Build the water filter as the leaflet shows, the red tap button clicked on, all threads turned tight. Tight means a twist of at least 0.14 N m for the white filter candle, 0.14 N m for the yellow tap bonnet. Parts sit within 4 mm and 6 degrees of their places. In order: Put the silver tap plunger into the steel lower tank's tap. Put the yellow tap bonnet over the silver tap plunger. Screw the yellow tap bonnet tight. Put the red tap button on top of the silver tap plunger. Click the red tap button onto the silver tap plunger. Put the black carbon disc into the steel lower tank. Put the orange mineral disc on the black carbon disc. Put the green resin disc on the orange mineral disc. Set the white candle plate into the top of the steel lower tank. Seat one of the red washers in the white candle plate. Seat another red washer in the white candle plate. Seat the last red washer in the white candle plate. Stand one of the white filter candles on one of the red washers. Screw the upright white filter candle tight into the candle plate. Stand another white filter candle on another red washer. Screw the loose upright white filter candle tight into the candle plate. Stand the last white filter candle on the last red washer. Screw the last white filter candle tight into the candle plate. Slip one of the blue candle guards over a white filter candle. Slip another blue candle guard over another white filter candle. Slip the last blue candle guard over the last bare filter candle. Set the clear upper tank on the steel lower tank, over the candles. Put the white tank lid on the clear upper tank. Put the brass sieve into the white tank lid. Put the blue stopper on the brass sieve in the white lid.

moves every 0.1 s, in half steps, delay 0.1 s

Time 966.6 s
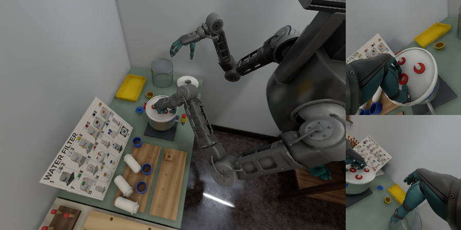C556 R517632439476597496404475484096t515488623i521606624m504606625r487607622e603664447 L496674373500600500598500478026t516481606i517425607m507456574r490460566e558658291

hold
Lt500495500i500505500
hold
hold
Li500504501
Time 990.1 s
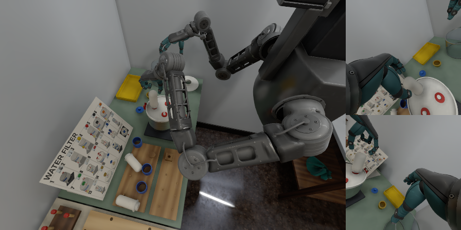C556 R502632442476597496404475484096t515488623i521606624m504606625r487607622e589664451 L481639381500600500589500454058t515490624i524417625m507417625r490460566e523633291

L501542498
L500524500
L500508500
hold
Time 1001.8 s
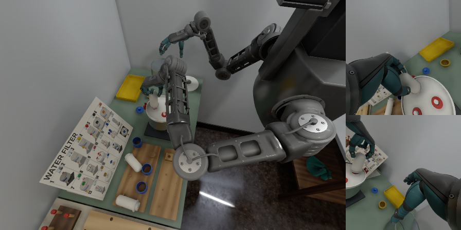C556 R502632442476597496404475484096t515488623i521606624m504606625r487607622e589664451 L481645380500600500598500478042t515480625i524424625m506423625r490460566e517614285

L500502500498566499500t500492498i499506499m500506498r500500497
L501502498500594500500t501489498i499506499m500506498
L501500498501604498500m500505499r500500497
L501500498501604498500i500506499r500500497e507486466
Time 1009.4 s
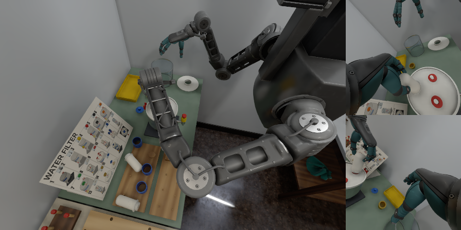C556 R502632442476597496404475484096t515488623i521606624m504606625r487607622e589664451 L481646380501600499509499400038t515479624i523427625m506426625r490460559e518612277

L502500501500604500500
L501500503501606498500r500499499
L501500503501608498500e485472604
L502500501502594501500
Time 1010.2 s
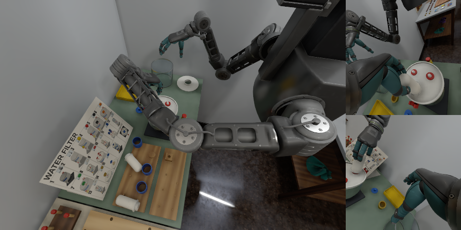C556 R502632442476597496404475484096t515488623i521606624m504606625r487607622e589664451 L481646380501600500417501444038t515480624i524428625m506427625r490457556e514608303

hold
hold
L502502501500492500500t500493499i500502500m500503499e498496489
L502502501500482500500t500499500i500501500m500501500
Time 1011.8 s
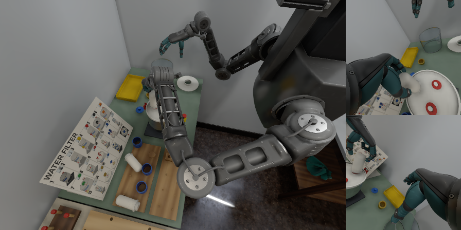C556 R503632442476597496404475484096t515488623i521606624m504606625r487607622e589664451 L481646380501600499572499431048t515485624i524422625m506421625r490460566e518614276

L499500502500416500500t500496500i500499500m500505500
L500500500500440500500t500496500m501500500
L501500498500470500500t500496500
L501500498498496499500t500498499i500502500m500502499
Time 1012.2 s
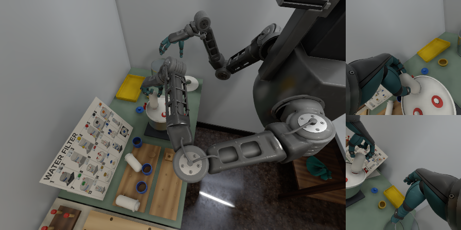C556 R502632442476597496404475484096t515488623i521606624m504606625r487607622e589664451 L481646380500600500597500474042t515480624i524423625m506424626r490460566e517614284

L500502500498538499500t501495499i499505500m499506499r500500498
L500502500498578499500t501491498i499507500m499508498r500500497e510492448
L499500497500600500500
L501500498501604498500t499490498i500505499r500500497
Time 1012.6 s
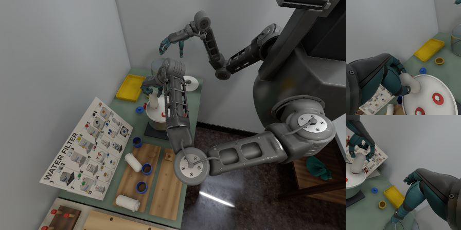C556 R502632442476597496404475484096t515488623i521606624m504606625r487607622e589664451 L481646380500600499584499446038t516478624i523425625m506425625r490460563e518613277

L500500500501602498500i500505499r500500497e506490472
L500500500503600499500
L500500500503598499500m501506499r500500497
L500500500501598498500
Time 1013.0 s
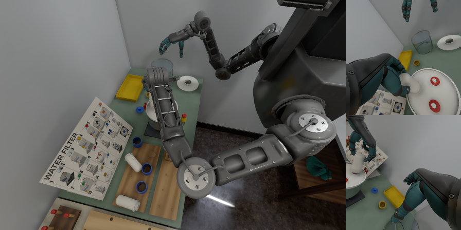C556 R502632442476597496404475484096t515488623i521606624m504606625r487607622e589664451 L481646380500600499528499404038t515478624i524426625m506425625r490460560e519613275

L500500500501600498500
L502500501501604498500r500499498
L502500501502608501500
L504500501502608501500e481466598
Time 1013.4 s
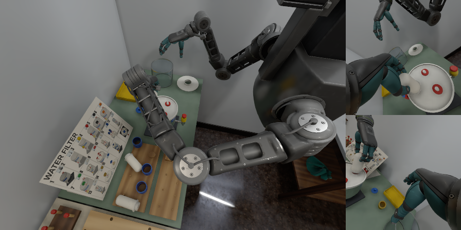C556 R502632442476597496404475484096t515488623i521606624m504606625r487607622e589664451 L481646380501600499458500409038t514478624i524426625m506425625r490459557e515613290

L504500501500596500500r500499499
L504500501500558500500
L504500501500520500500t501493499i500502500m500503499
L503502499497496501500t500498500i500501500m500501500
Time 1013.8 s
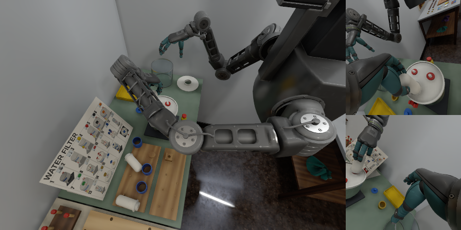C556 R502632442476597496404475484096t515488623i521606624m504606625r487607622e589664451 L481646380501600500417501444038t514480624i524427625m506426625r490458556e514608302

L503502499497478501500t500501500i500498500m500498500r500501501
L500504500497444501500t500503500i500496500m500496500
L501502498499414502500t501503500i500494500m500494500e508518409
L500502496499398502500i500496500
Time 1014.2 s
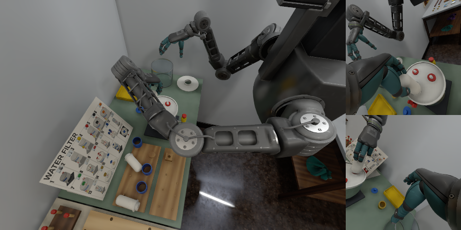C556 R502632442476597496404475484096t515488623i521606624m504606625r487607622e589664451 L481646380501600499434500425044t514483624i524424625m506423625r490459557e515610292

L499500497500398500500r500500502
L500500500502400501500t500501500i500499500r500501505e516498420
L500498500501402503500t501501500r500501506
L501500498501406503500i500499500r500501506e510494457
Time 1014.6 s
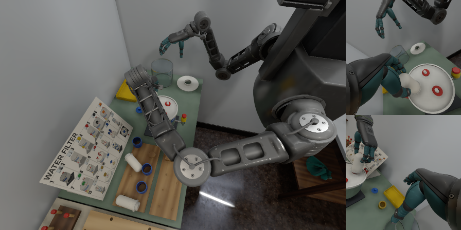C556 R502632442476597496404475484096t515488623i521606624m504606625r487607622e589664451 L481646380501600499499499400049t514485624i524421625m506420626r490460560e518610276

L502500501502408501500r500500504e508508480
L501500503502406501500t500501500
L499498502500404500500t500496500i500503500m500504499r500500501
L499498502500402500500t500495500i500505500m500505499
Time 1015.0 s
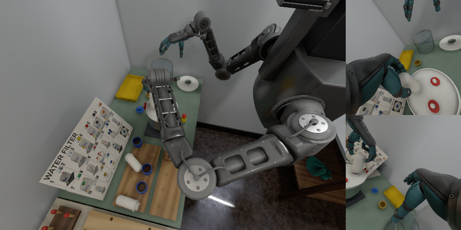C556 R503632442476597496404475484096t515488623i521606624m504606625r487607622e589664451 L481646380500600499561499421050t515486624i524421625m506420626r490460565e518611274

L499500502500400500500m500505500
L499498502501418503500t500496500i500499500m500499500
L500498500499442502500t500496500m500499500
L501500498
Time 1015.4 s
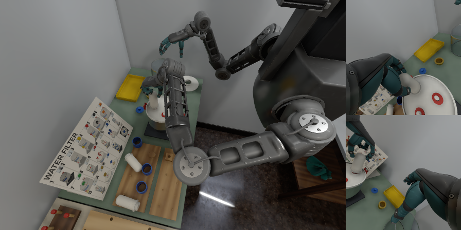C556 R502632442476597496404475484096t515488623i521606624m504606625r487607622e589664451 L481646380500600500596500471042t515480624i524423625m506423625r490460566e516612283

L500502500500500500500i500503500m500503500
L500502500500542500500t501494499i499506500m500505499r500499498
L501502498499580497500t501491498i499507500m500506499r500500497
L499500497499600497500r500500497e514494443
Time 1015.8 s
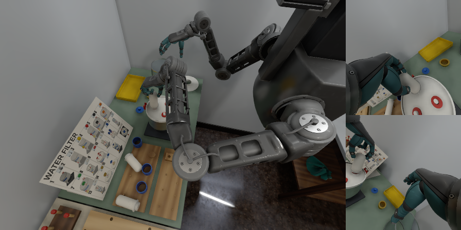C556 R502632442476597496404475484096t515488623i521606624m504606625r487607622e589664451 L481646380500600499592499460039t516478624i524425625m506424625r490460565e517612279

L500500500501604498500t500490498i500506499m500507499r500500497e510488457
L500500500503602499500t499491498r500500497e506488474
L500500500503598499500t499490498m500506499r500500497
L500500500503596499500r500500497
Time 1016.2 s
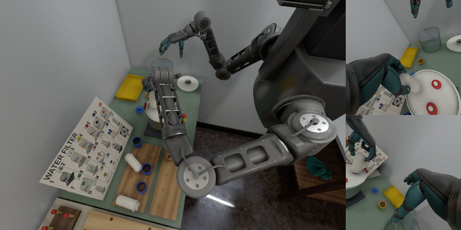C556 R502632442476597496404475484096t515488623i521606624m504606625r487607622e589664451 L481646380501600499543499409038t516478624i524426625m506425625r490460561e519610273

L500500500500596500500
L500500500500598500500r500499498
L500500500501604498500
L502500501501608498500
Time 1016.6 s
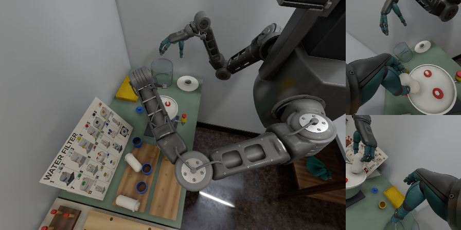C556 R502632442476597496404475484096t515488623i521606624m504606625r487607622e589664451 L481646380500600499476499403038t515478624i524426625m506425625r490459558e516612284

L504500501500608500500r500499499e485474599
L504500501500596500500
L502500501500558500500
Li499503500r499499499
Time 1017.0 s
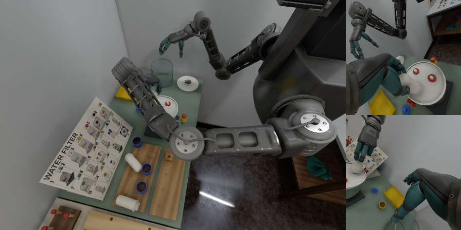C556 R502632442476597496404475484096t515488623i521606624m504606625r487607622e589664451 L481646380501600500419501441038t514479624i524427625m506426625r490458557e514608302

hold
hold
L502506501499494502500t501493499i500502499m500503499e497496492
L502510501499482502500t500498500i500501500m500501500
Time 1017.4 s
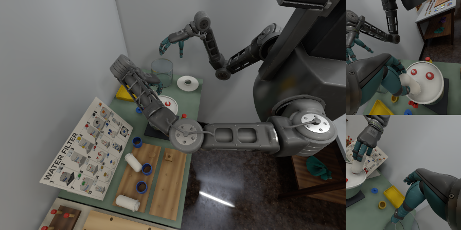C556 R502632442476597496404475484096t515488623i521606624m504606625r487607622e589664451 L481646380501600500417501444038t515479624i523427625m506426625r489457556e514607302

L502510501499450502500t500501500i500498500m500498500
L502508501497418501500t500503500i500496500m500496500
L501504498500402500500t501504500i500494500m500494500r501501501e514516398
L499500497502400501500t501505500i500495500m500496500r501501505
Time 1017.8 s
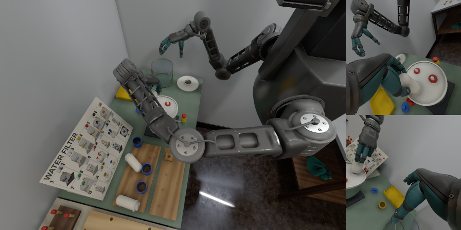C556 R503632442476597496404475484096t515488623i521606624m504606625r487607622e589664451 L481647380500600498446499416044t514483624i524424625m506423625r489457556e515610287

L499500497502400501500t501503500r501503506
L502500501500402500500r500502506
L502500501500404500500r500501505
L502500501502408501500r500500504e511516478
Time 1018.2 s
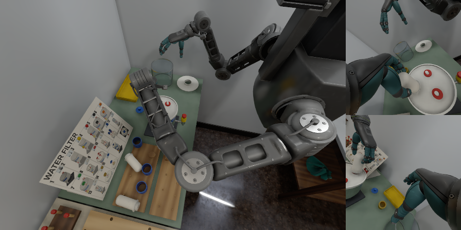C556 R503632442476597496404475484096t515488623i521606624m504606625r487607622e589664451 L481648380501600499513499401051t515486624i524421625m506420625r490460563e518609274

L500500500502406501500e509536499
L500500500500400500500t500497500i500502500m500502500
L499498502499398502500t500495500i500505500m500505500
L497498501499398502500t500495500
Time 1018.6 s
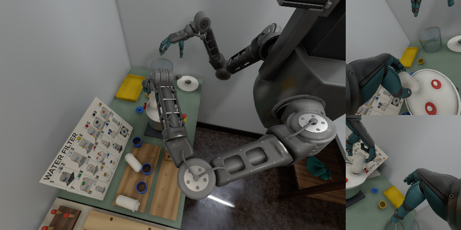C556 R503632442476597496404475484096t515488623i521606624m504606625r487607622e589664451 L481647380501600499572499431049t515485624i524421625m506421625r490460566e518613276

L499498502499416502500t500496500i500499500m500501500
L502500501500440500500t500496500i500498500m500499500
L501502498500470500500
L500502500498496499500t499500500i500501500m500502500
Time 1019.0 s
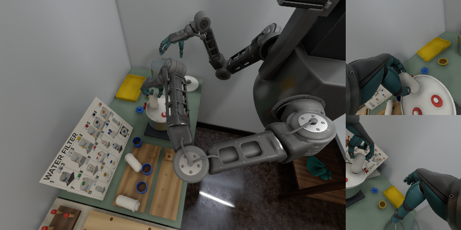C556 R502632442476597496404475484096t515488623i521606624m504606625r487607622e589664451 L481647380500600500597500474043t515480624i524422625m506422625r490460566e517614284

L498500499498538499500t500496499i500504500m500505499r500500499e503490471
L500500500498578499500t501489498i499507499m500508498r500500497
L500500496500600500500t501486497i499508499m500508498
L501500498503604499500r500500497e512492453
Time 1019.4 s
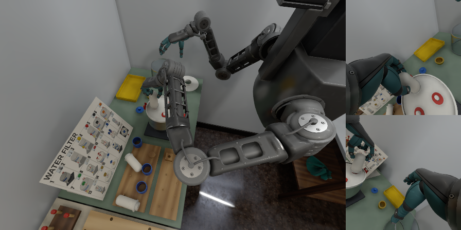C556 R502632442476597496404475484096t515488623i521606624m504606625r487607622e589664451 L481648380501600498584499446038t516477624i524425625m506424625r490460564e518613277

L500500500503602499500t500487497i499508499m500508498r500500497e505484470
L500498500503598499500
L500498500501596498500t500487497r500500497
L500500500500596500500
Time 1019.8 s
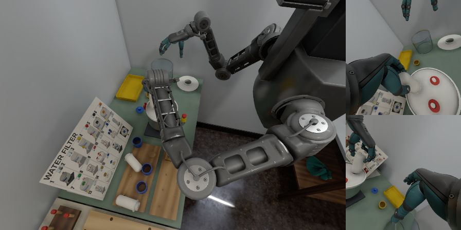C556 R502632442476597496404475484096t515488623i521606624m504606625r487607622e589664451 L481648380501600499537499407037t516477624i523425625m506424625r490460561e519611273

L502500501500600500500t499487497i500508499r500499497
L502500501501604498500
L504500501501608498500t496487497
L501500503502608501500t494487497i500505499r499499499e482474600
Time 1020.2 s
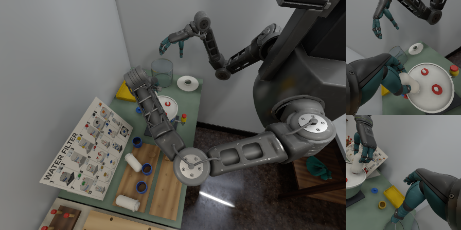C556 R502632442476597496404475484096t515488623i521606624m504606625r487607622e589664451 L481648380501600499469499405036t519477624i524427625m506425625r490459557e516613284

L500500504502600501500t494487497i500501500
L499500504500562500500t494488498i499503500m500509499r500499499
L501504503500524500500m500508499r500499499
Lt496490498i500504499m500507499
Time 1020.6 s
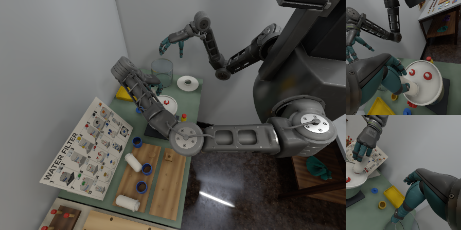C556 R502632442476597496404475484096t515488623i521606624m504606625r487607622e589664451 L481647380501600500417501444025t517471623i523433625m506430624r490458556e514608301

Lt496494499i500501500m500504500
L500504504t497498499i500499500m500502499
Lt499500500m500500499
Lt500501500i500498500m500498500
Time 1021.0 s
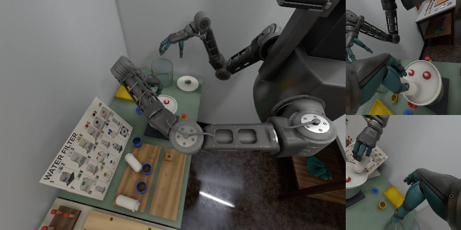C556 R502632442476597496404475484096t515488623i521606624m504606625r487607622e589664451 L481647379501600500417501444023t516471623i523434624m506431624r490457556e514608301

Lt500503500i500496500m500496500
Lt499506500i500494500m500494500r500500501
Lt497514501i500489501m500491501r500502505
Lt496516501i501490501r500503506
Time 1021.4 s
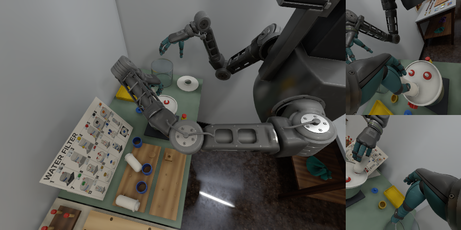C556 R503632442476597496404475484096t515488623i521606624m504606625r487607622e589664451 L481647380501600500417501444030t518474623i523430624m507427624r490457556e514608302

Lt496514500r500502507
Lt498506499r500500505
Lt500499500i500499500r500500504
Lt501496500i500499500
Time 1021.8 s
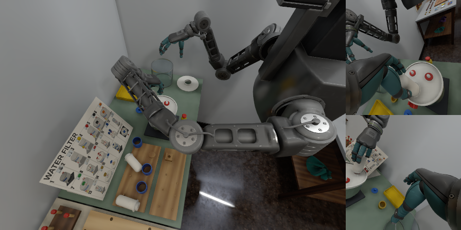C556 R502632442476597496404475484096t515488623i521606624m504606625r487607622e589664451 L481647380500600500417500444055t514491624i524421625m507420625r490460564e514608302

hold
hold
L490502503498494499500t500499500
L483502504497484501500
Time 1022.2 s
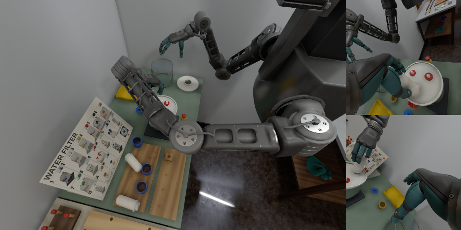C556 R503632442476597496404475484096t515488623i521606624m504606625r487607622e589664451 L480647380501600499418500443052t515487624i524420625m507420625r490460566e514608302

L486500503497462501500e498496471
L494500500499440502500t500495500i500505500m500505500
L499500497500428500500
L503500499502426501500t500495500i500505500m500505500
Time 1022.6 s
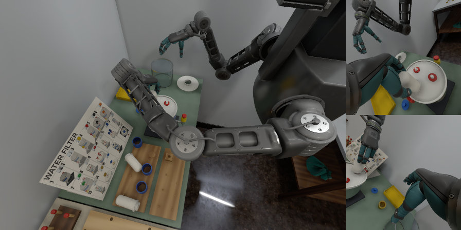C556 R502632442476597496404475484096t515488623i521606624m504606625r487607622e589664451 L479648380500600498444498417045t515483624i524423625m507423626r490460566e514609292

L500498500502438501500t500496500i500499500m500499500
L498498499502456501500t500497500m500499500
L498500499t500497500
L500500500500506500500t499500500i500502500m500502500
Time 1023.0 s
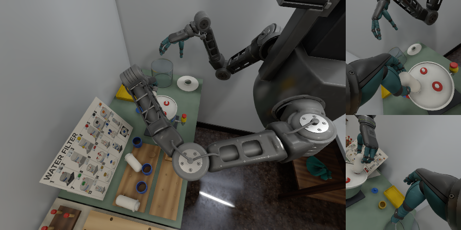C556 R502632442476597496404475484096t515488623i521606624m504606625r487607622e589664451 L479647380500600499473499404042t515480624i524422625m507423626r490460566e516611284

L502502501498546499500t500493499i499506500m500506499r500500499
L500500500498578499500t501486497i499509499m499509498r500500497e489486573
L501500503501594498500t501483496i499510498m499509497
L502500501501590498500t500487497i500508498m500505498r500500497
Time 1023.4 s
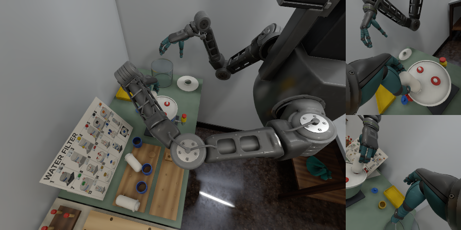C556 R502632442476597496404475484096t515488623i521606624m504606625r487607622e589664451 L479648380500600499434499425037t518477624i523424625m505427625r490460563e514609296

L502500501501558498500t497484496i500511498m501507498r500500497
L501498498500524500500t494483496i500511498
Lr500499497
Lt494483496r500499497
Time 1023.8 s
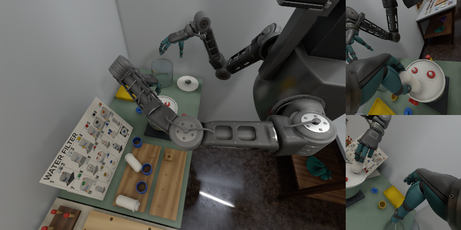C556 R502632442476597496404475484096t515488623i521606624m504606625r487607622e589664451 L479647381500600499417500444036t519477624i524424625m506428625r490460561e514607304

L501500498
Lt497491498i500506499m500503499
Lt500499500i500501500m500501500r500501502
Lt501502500i500498500m500498500
Lt501504500i500496500m500496500
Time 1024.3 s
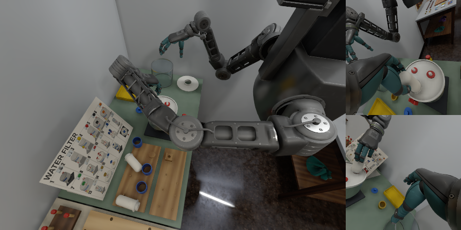C556 R502632442476597496404475484096t515488623i521606624m504606625r487607622e589664451 L479647380500600499417500444039t518479624i524423625m505427625r490460560e514607304

Lt500507500i500494500m500494500r500500502
Lt498507500i500496500m501494500r500500503
Li500500501r500500504
Lt497502500i500502500r500500504
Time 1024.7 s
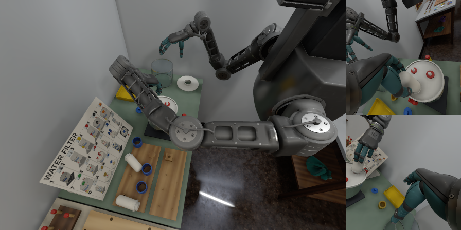C556 R502632442476597496404475484096t515488623i521606624m504606625r487607622e589664451 L479647380500600499417499444051t517486624i524418625m506420625r490460562e514607304

hold
hold
L499476502
L500450500500498500500t500503500i500496500m500497500r500500501
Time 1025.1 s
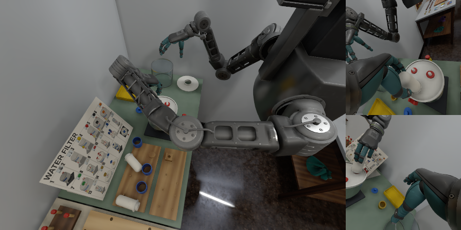C556 R502632442476597496404475484096t515488623i521606624m504606625r487607622e589664451 L479647380500600499417499444052t515487624i524420625m506419625r490460565e514607304

L497438490502486501500e495476474
L494448476502472501500e494480448
L489464461502464501500
L485480451504460501500
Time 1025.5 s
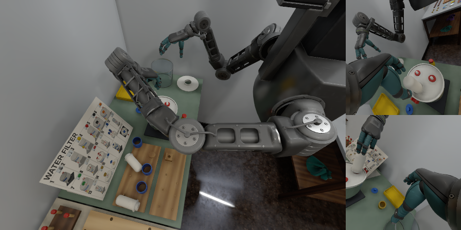C556 R502632442476597496404475484096t515488623i521606624m504606625r487607622e589664451 L478635376499600500427499431058t515490624i524417625m506417625r490460566e513603296

L484494447506460502500
L485500445504460501500
L487506445504462501500
L486508447504462501500
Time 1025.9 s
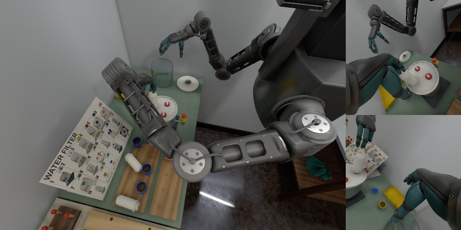C556 R503632442476597496404475484096t515488623i521606624m504606625r487607622e589664451 L475634367498600502447500415058t515490624i524417625m506417625r490460566e515605283

L486510449504460501500
L485512451503460503500
L487512452503460503500e528500434
L489514453503462503500
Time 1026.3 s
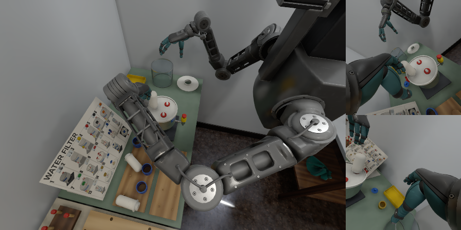C556 R502632442476597496404475484096t515488623i521606624m504606625r487607622e589664451 L472637355495600503476502403058t515490624i524417625m506417625r490460566e522607264

L489514453503462503500
L488516454502462505500
L487516456502460505500
L487518456502460505500
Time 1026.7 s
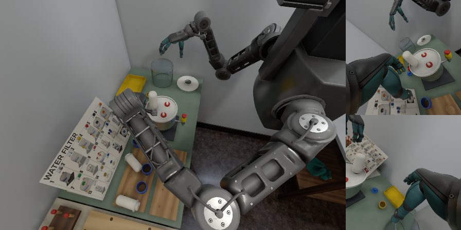C556 R502632442476597496404475484096t515488623i521606624m504606625r487607622e589664451 L469640346491600503504504400058t515490624i524417625m506417625r490460566e528607253

L489516457500460504500
L489518457500462504500
L488518459500462504500
L489518457500462504500
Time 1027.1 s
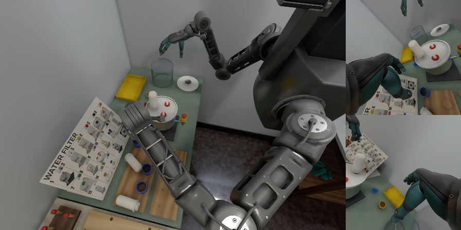C556 R502632442476597496404475484096t515488623i521606624m504606625r487607622e589664451 L467644337487599501531505405058t515490624i524417625m506417625r490460566e535607244

L488518459500460504500
L488518459500460504500
L488518459500460504500
L490520460500462504500
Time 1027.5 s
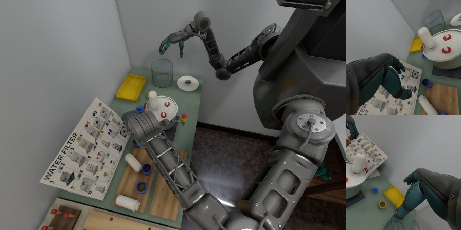C556 R502632442476597496404475484096t515488623i521606624m504606625r487607622e589664451 L464647328484599497556506418058t515490624i524417625m506417625r490460566e541607239

L489520461499462504500e517494483
L489520461498460506500
L487518461498460506500
L489522461499460504500
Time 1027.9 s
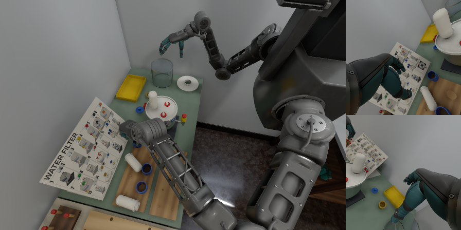C556 R502632442476597496404475484096t515488623i521606624m504606625r487607622e589664451 L462651321483598492574508434058t515490624i524417625m506417625r490460566e543606237

L489520463499460504500
L489522463499460504500
L487522461497460503500
L487522461497462503500
